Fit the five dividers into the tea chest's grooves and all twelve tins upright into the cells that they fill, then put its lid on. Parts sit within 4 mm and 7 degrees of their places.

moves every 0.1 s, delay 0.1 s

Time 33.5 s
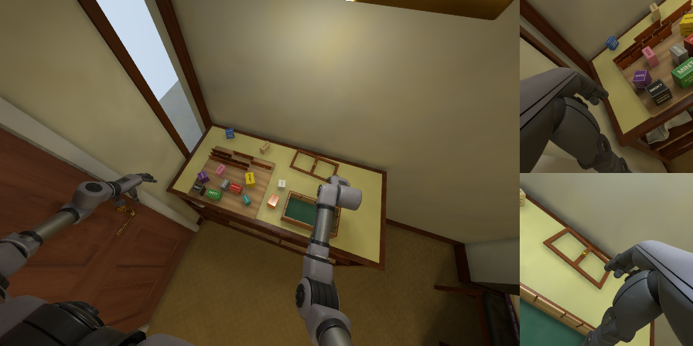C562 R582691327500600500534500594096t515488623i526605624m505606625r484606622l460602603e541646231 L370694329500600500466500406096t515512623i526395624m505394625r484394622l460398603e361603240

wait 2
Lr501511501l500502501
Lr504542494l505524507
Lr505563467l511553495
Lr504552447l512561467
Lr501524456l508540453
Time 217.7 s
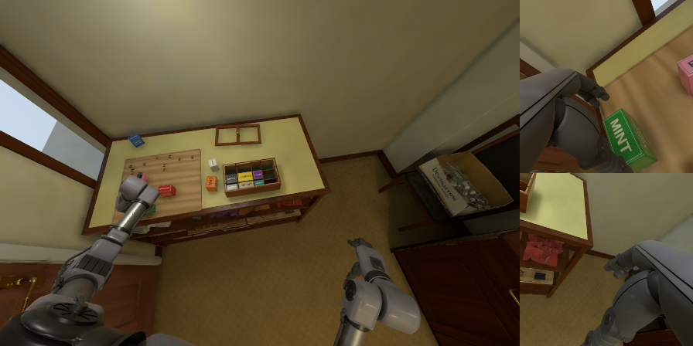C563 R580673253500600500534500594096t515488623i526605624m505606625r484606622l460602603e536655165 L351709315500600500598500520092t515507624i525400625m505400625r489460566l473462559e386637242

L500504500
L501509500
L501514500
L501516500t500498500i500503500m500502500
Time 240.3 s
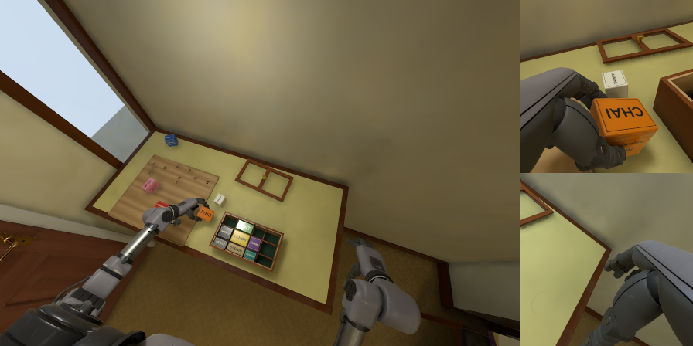C562 R578670254500600500534500594096t515488623i526605624m505606625r484606622l460602603e534652166 L427717307546586481463499407048t515486624i523423625m505423625r488457556l472460551e384637224

L497507505492511483500
L498507504493509486500
L499506502494506490500
L500504501495503493500
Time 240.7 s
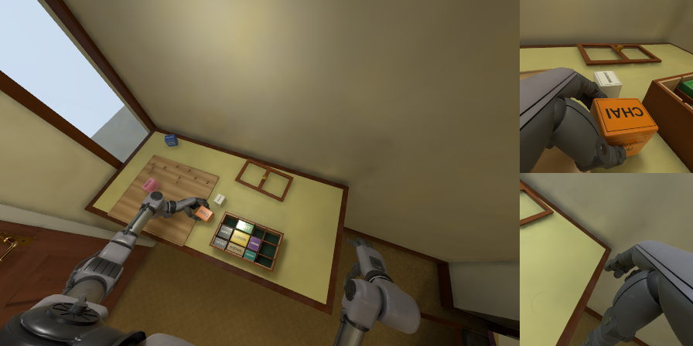C562 R578670254500600500534500594096t515488623i526605624m505606625r484606622l460602603e534652166 L427720308562569462448501415048t515486624i523423625m505423625r488457556l472460551e392639246

hold
hold
L500500500499501500500
hold
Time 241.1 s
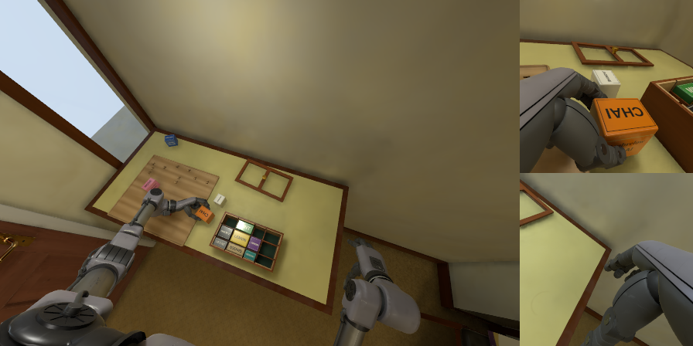C562 R578670254500600500534500594096t515488623i526605624m505606625r484606622l460602603e534652166 L427721308564565459446500416048t515486624i523423625m505423625r488457556l472460551e394639249

hold
L499507501
L500511501500500498500
L502509501
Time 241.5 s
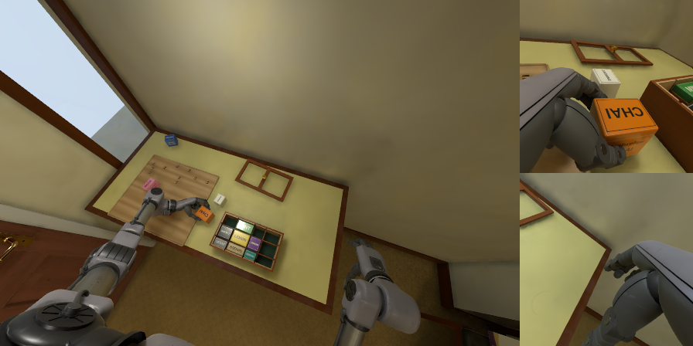C562 R578670254500600500534500594096t515488623i526605624m505606625r484606622l460602603e534652166 L427723308565564458446500416048t515486624i523423625m505423625r488457556l472460551e398639254

L501505501t501482497i499509499m500509498
L500502500500500500500t500494500i500503500m500503500
Lt500501500i500499500m500499500
hold
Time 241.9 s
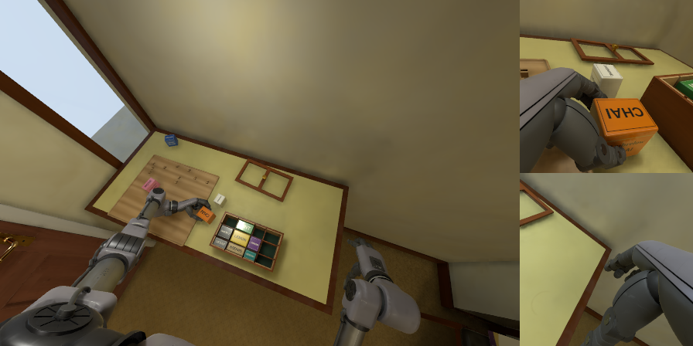C562 R578670254500600500534500594096t515488623i526605624m505606625r484606622l460602603e534652166 L427725308566563458446501416051t515488624i523422625m505422626r488457556l472460551e400638257

Li500499500m500499500
Lt501500500i500499500m500499500
Lt500502500i500497500m500497500
Lt500506500i501494500m500493500r500501503l500501502
Lt500507500i501492500m500492500r500502506l501502505
Lt500505500r500503507l501503506
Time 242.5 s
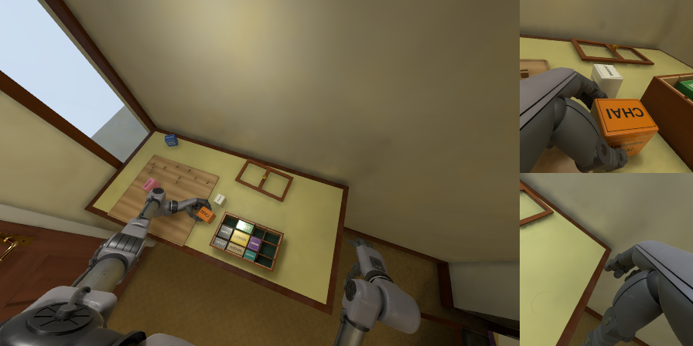C562 R578670254500600500534500594096t515488623i526605624m505606625r484606622l460602603e534652166 L427724308566563458446501416057t515490624i524418625m505418625r488458556l472460551e400638257

Lt500501500r500501506l500501505
Lr500500504l500500504
Lr500500503
hold
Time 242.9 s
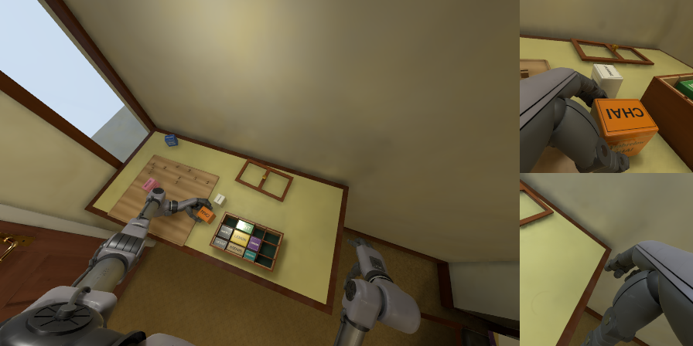C562 R578670254500600500534500594096t515488623i526605624m505606625r484606622l460602603e534652166 L427724308566563458446501416067t515494624i524412625m505412625r489460565l473462558e400638257

hold
L497497502
L494494504
L490491506
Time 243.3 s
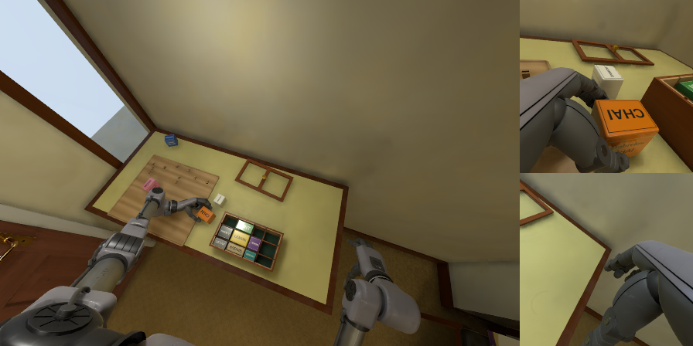C562 R578670254500600500534500594096t515488623i526605624m505606625r484606622l460602603e534652166 L426724309566563458446501416067t515494624i524412625m505412625r489460566l473462559e399638257

L489489507
L489489507
L490491506
L492493505
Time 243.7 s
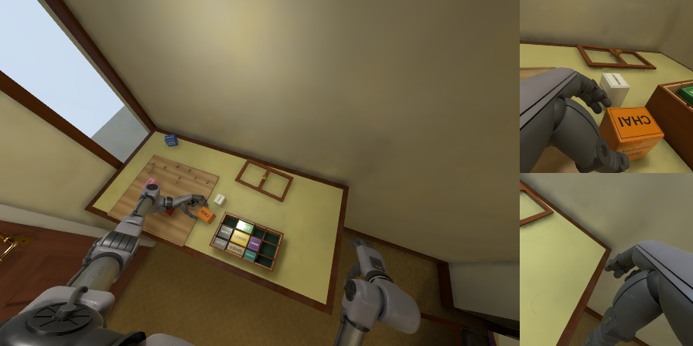C562 R578670254500600500534500594096t515488623i526605624m505606625r484606622l460602603e534652166 L421719312566563458446501416067t515494624i524412625m505412625r489460566l473462559e396636258

L495495504
L497497501
L499499500
hold
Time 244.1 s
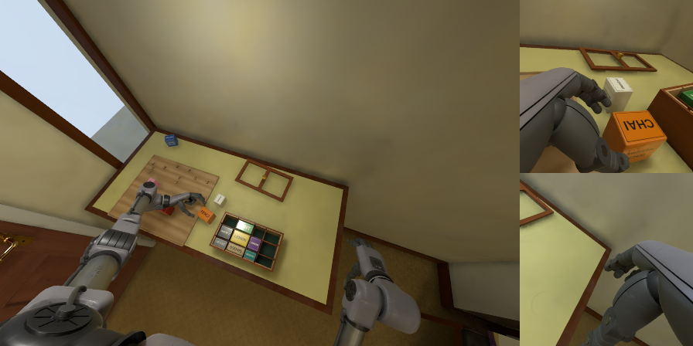C562 R578670254500600500534500594096t515488623i526605624m505606625r484606622l460602603e534652166 L420717313566563458446501416067t515494624i524412625m505412625r489460566l473462559e395635259

hold
hold
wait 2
L501501499
hold
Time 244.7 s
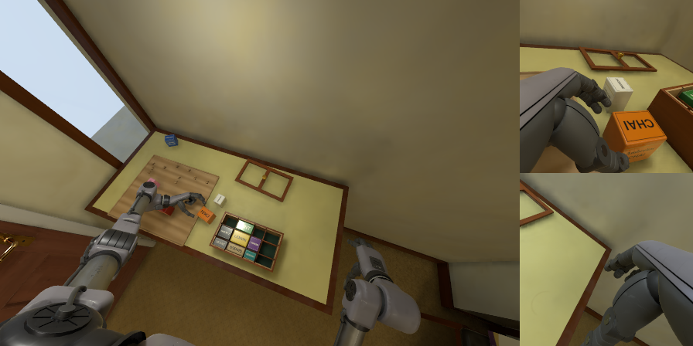C562 R578670254500600500534500594096t515488623i526605624m505606625r484606622l460602603e534652166 L420717313566563458446501416067t515494624i524412625m505412625r489460566l473462559e395635259

hold
hold
L500489500501500502500
L501480499502500504500
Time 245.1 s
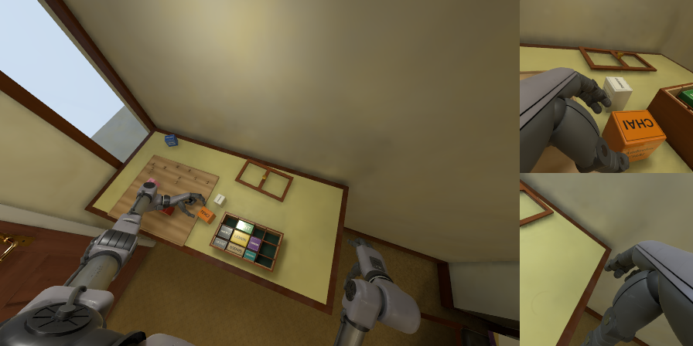C562 R578670254500600500534500594096t515488623i526605624m505606625r484606622l460602603e534652166 L420717313566563458446501416067t515494624i524412625m505412625r489460566l473462559e396635259

L503479495505500509500i500501500
L508482495509500513500
L512485492512500517500
L515491490514500522500
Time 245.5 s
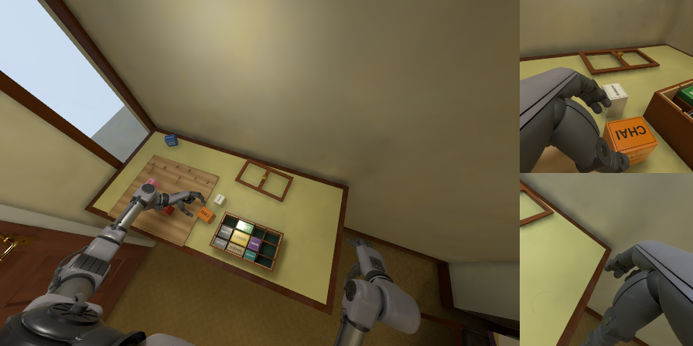C562 R578670254500600500534500594096t515488623i526605624m505606625r484606622l460602603e534652166 L422709311551579466445500416067t515494624i524413625m505412625r489460566l473462559e380632238

L517495489516500524500
L518497490517500524500
L516498491517500523500
L514499493514500520500
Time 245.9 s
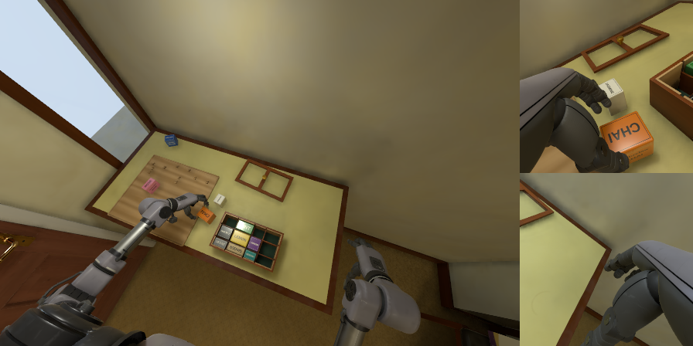C562 R578670254500600500534500594096t515488623i526605624m505606625r484606622l460602603e534652166 L428708307519597488445500416067t515494624i524413625m505412625r489460566l473462559e382636220

L510501494511499516500
L507502496507499512500
L504501497504500508500
hold
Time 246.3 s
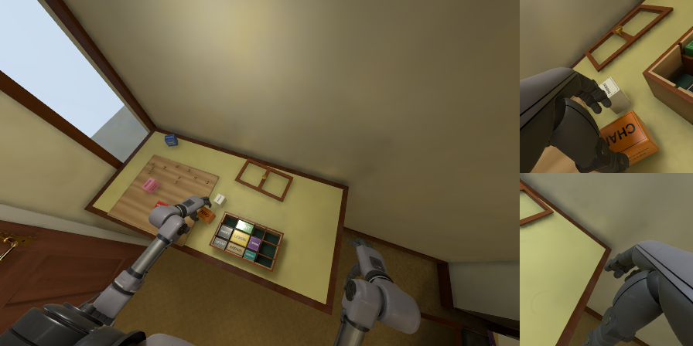C562 R578670254500600500534500594096t515488623i526605624m505606625r484606622l460602603e534652166 L430708306501600499446500416067t515494624i524413625m505412625r489460566l473462559e393642211

hold
hold
hold
L500505500
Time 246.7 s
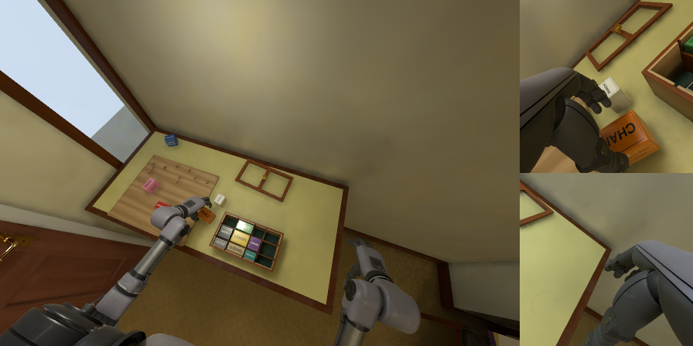C562 R578670254500600500534500594096t515488623i526605624m505606625r484606622l460602603e534652166 L430708306500600500446500416067t515494624i524413625m505412625r489460566l473462559e394642210

L500510500500501500500
L501514500
L500516500t500498500i500502500m500502500
L500514500t500495500i500505500m500505500
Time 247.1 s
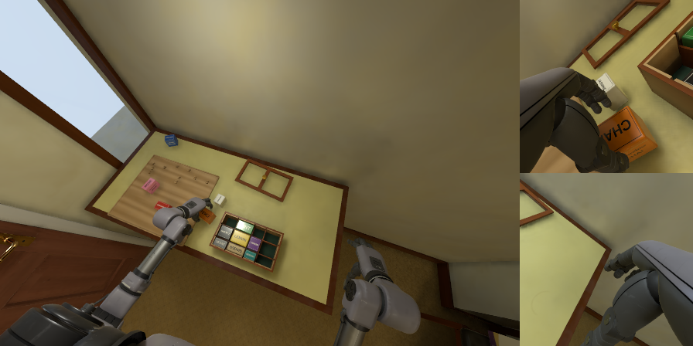C562 R578670254500600500534500594096t515488623i526605624m505606625r484606622l460602603e534652166 L430713306500600500445500416066t515494624i524413625m505412625r489460566l473462559e396644211

L500511500t500495500
L500507500t500495500i500505500m500505500
L500504500t500495500i500505500m500505500
Li500505500m500505500
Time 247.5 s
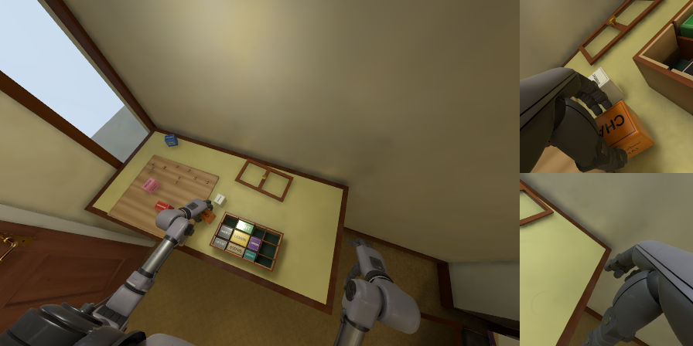C562 R578670254500600500534500594096t515488623i526605624m505606625r484606622l460602603e534652166 L430717306500600500445500417056t515489624i524419625m505418625r489460566l473462559e398645211

Lt500496500i500501500m500505500
Lt500499500m500501500
Lt500493500i500503500m500503499r500500499l500500499
Lt501486498i499507499m500506498r500500497l500500497
Lt501482497i499509499m500508498
L500499500r500500497
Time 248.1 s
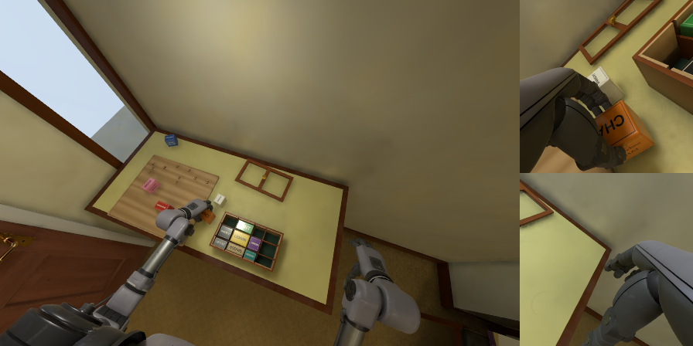C562 R578670254500600500534500594096t515488623i526605624m505606625r484606622l460602603e534652166 L430717306500600500445500416050t515486624i523421625m505421625r489460564l473462557e399645211

L500491500t501482497i499510499m500510498r500500497l500500498
L500480500l500500498
L500467500r500500497l500500498
L500458497500499500500r500499497l500499498
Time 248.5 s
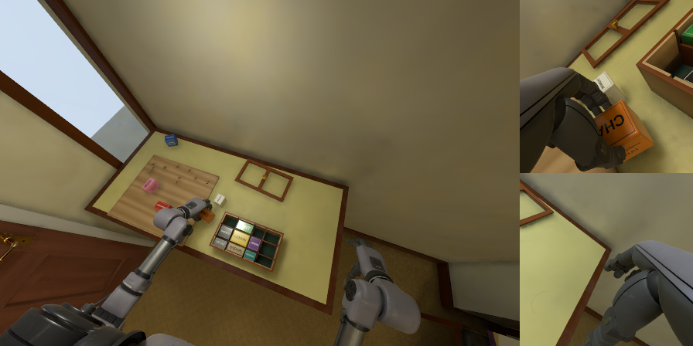C562 R578670254500600500534500594096t515488623i526605624m505606625r484606622l460602603e534652166 L430709306500600500445500416049t515485624i523422625m505421625r489460560l473462555e394643210

L500453488500495500500
L499456476500490500500r500499498l500499498
L500470461500483500500
L499486450500478500500r500499498l500499498
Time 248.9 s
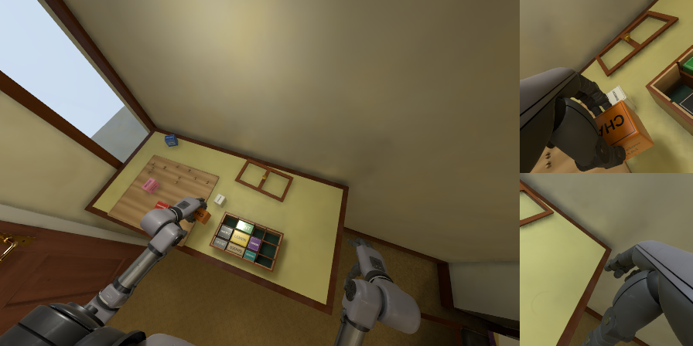C562 R578670254500600500534500594096t515488623i526605624m505606625r484606622l460602603e534652166 L430693299500600500454500411049t515485624i523422625m505422625r488459558l473461553e386637205

L500497444500475500500
L499501445500476500500
L499504454500480500500r500499499
L499505464499484500500
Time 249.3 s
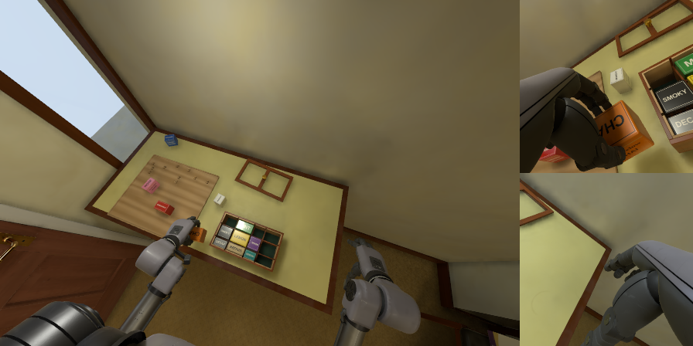C562 R578670254500600500534500594096t515488623i526605624m505606625r484606622l460602603e534652166 L430691276500600501488501401049t515485624i523422625m505422625r488458556l472460551e400633178

L500506475499489500500
L500506485500493500500
L500504492
hold
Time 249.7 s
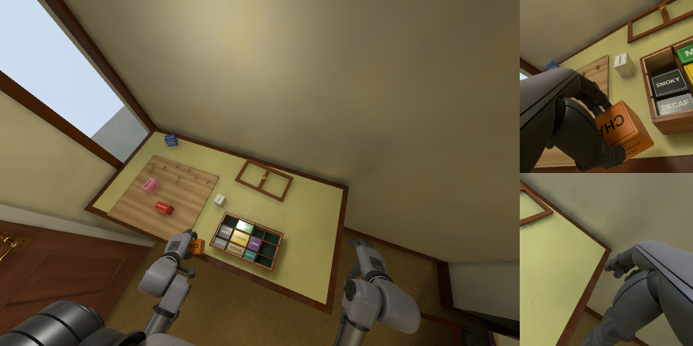C562 R578670254500600500534500594096t515488623i526605624m505606625r484606622l460602603e534652166 L430693266500600500503500400049t515485624i523422625m505422625r488457555l472460551e415628164

hold
hold
B500499499
B501492491
B503480477
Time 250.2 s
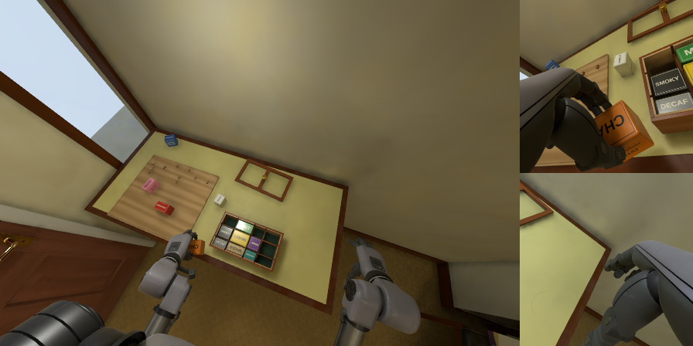C562 R579670253500600500534500594096t515488623i526605624m505606625r484606622l460602603e534652166 L430693266500600500503500400049t515485624i523422625m505422625r488457555l472460551e415628164

B505466462
B507454448
B508445439
B508441434
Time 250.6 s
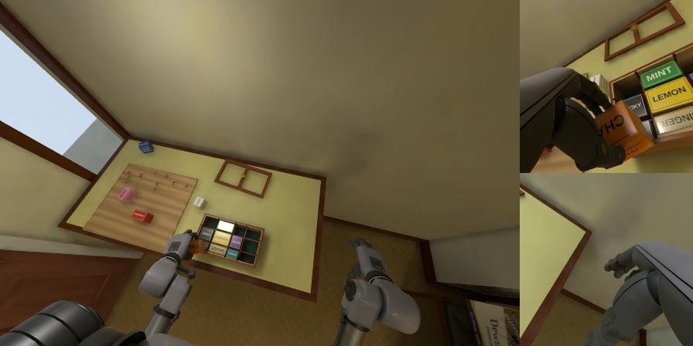C562 R583670256500600500536500593096t515488623i526605624m505606625r484606622l460602603e535652171 L435693271500600500501500400049t515485624i523422625m505422625r488457555l472460551e416628168

B508440433
B508444437
B507453447
B505463458
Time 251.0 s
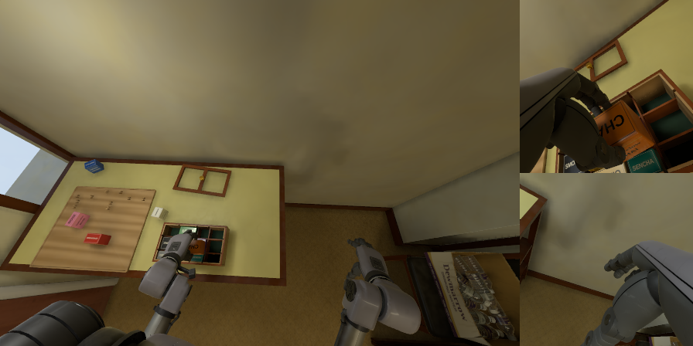C562 R586669249500600500538500592096t515488623i526605624m505606625r484606622l460602603e538651164 L438693269500600500498500400049t515485624i523422625m505422625r488457555l472460551e418627167

B503477473
B502491489
hold
hold
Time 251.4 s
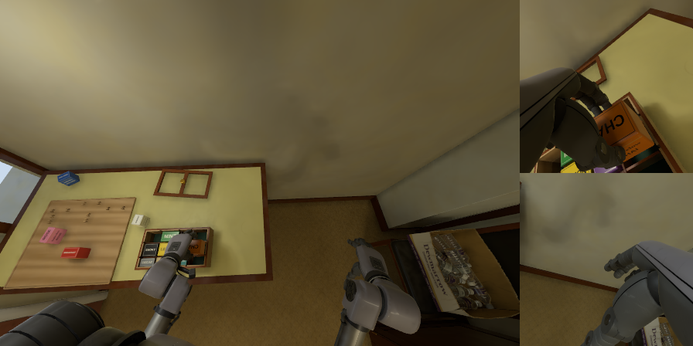C562 R579669256500600500533500594096t515488623i526605624m505606625r484606622l460602603e535652168 L430693267500600500503500400049t515485624i523422625m505422625r488457555l472460551e416627165

hold
Lt503482497m500509498
hold
hold
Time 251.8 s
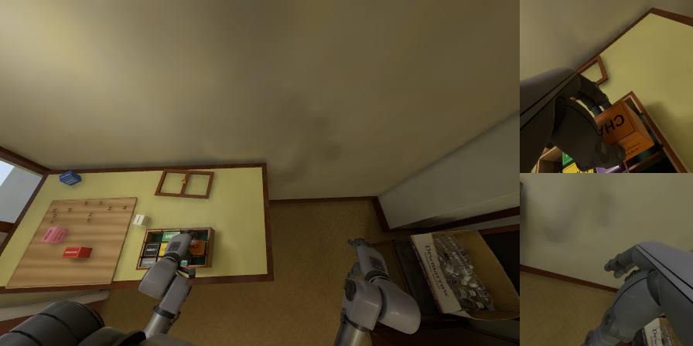C563 R575672256500600500534500594096t515488623i526605624m505606625r484606622l460602603e530654169 L426696269500600500502500400049t515485624i523422625m505422625r488457555l472460551e411630167

L501504501
L502508501
L502508501
L501506500t500482497
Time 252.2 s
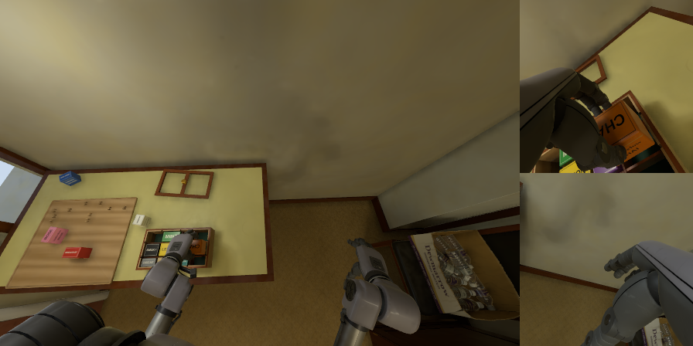C563 R575672256500600500534500594096t515488623i526605624m505606625r484606622l460602603e530654169 L427698269500600500502500400049t516486624i523422625m505422625r488457555l472460551e412631167

L500507500
L500509500
L500511500501500500500
L500511500
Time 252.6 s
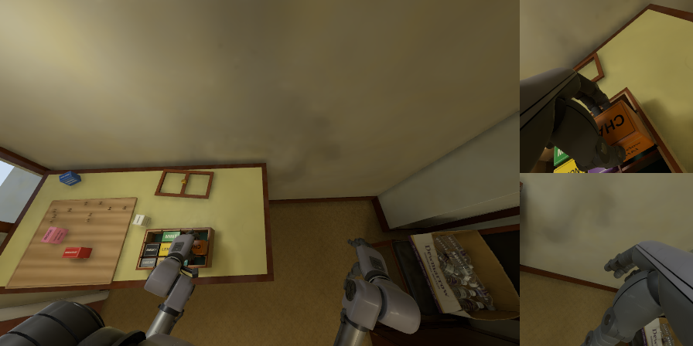C563 R575672256500600500534500594096t515488623i526605624m505606625r484606622l460602603e530654169 L427702269500600501502501400049t515485624i523422625m505422625r488457555l472460551e413632168

L500510500
L500509501
L500507501
L500505500
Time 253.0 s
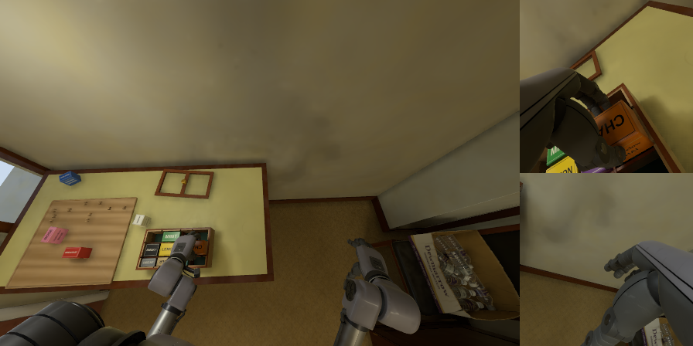C563 R575672256500600500534500594096t515488623i526605624m505606625r484606622l460602603e530654169 L427706270500600501502501400049t515485624i523422625m505422625r488457555l472460551e413633169

hold
L500501500
hold
hold
hold
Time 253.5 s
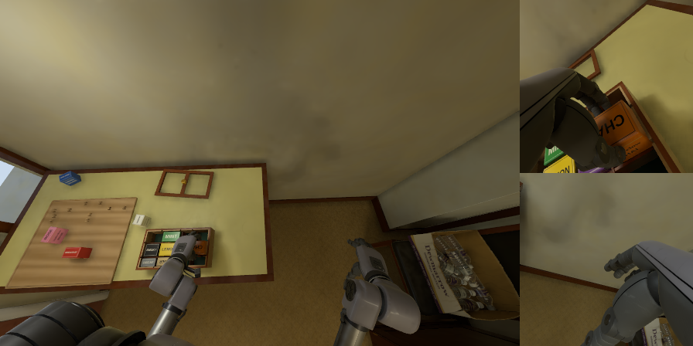C563 R575672256500600500534500594096t515488623i526605624m505606625r484606622l460602603e530654169 L427707270500600501502501400049t515485624i523422625m505422625r488457555l472460551e413633169

hold
L499499500
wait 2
L500500501
hold
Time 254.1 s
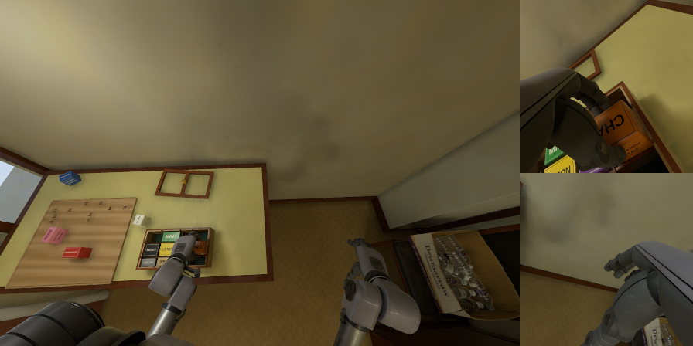C563 R575672256500600500534500594096t515488623i526605624m505606625r484606622l460602603e530654169 L427707270500600501502501400049t515485624i523422625m505422625r488457555l472460551e412633169

hold
hold
L500505500
L500511500
